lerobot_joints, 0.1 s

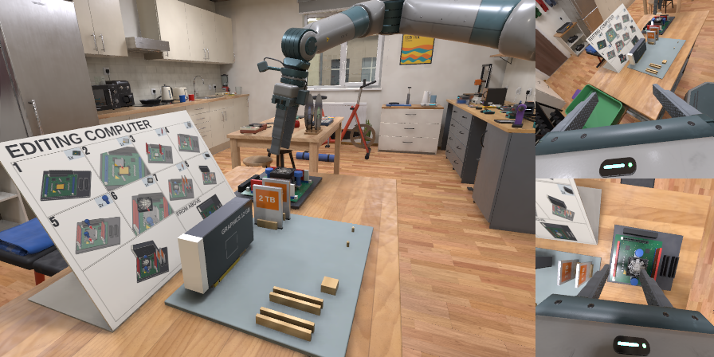R joints 112 45 -121 100 -87 67 65, 670 -307 158, 20 -3 -98, -22 -98 -2, 70. L joints 16 94 -6 100 -47 62 -63, 554 482 329, 48 -62 -62, -86 -47 -20, 128. Torso joints 742. Base. Camera 552 478 337, 19 -93 -32, -98 -19 -3
{"right_j1.pos": 112.0, "right_j2.pos": 45.1, "right_j3.pos": -120.8, "right_j4.pos": 99.6, "right_j5.pos": -87.3, "right_j6.pos": 66.9, "right_j7.pos": 64.8, "right_grip.pos": 55, "left_j1.pos": 16.4, "left_j2.pos": 94.0, "left_j3.pos": -6.0, "left_j4.pos": 100.3, "left_j5.pos": -47.3, "left_j6.pos": 61.7, "left_j7.pos": -63.4, "left_grip.pos": 100, "t1.pos": 741.8, "forward.pos": 0.0, "left.pos": 0.0, "turn_left.pos": 0.0}

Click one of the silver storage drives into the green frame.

{"right_j1.pos": 114.4, "right_j2.pos": 40.2, "right_j3.pos": -121.0, "right_j4.pos": 108.4, "right_j5.pos": -97.9, "right_j6.pos": 64.3, "right_j7.pos": 82.5, "right_grip.pos": 55, "left_j1.pos": 15.9, "left_j2.pos": 93.8, "left_j3.pos": -5.4, "left_j4.pos": 100.2, "left_j5.pos": -47.6, "left_j6.pos": 61.8, "left_j7.pos": -63.2, "left_grip.pos": 100, "t1.pos": 742.0, "forward.pos": 0.0, "left.pos": 0.0, "turn_left.pos": 0.0}
